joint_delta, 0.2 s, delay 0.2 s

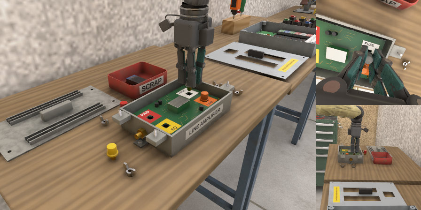R joints 133 51 54 108 -66 -82 59, 692 -286 80, 0 0 -100, -21 -98 0, 14. Torso joints 453. Camera 466 253 352, 44 -73 -52, -86 -51 -1

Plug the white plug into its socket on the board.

R497500497501497505501486
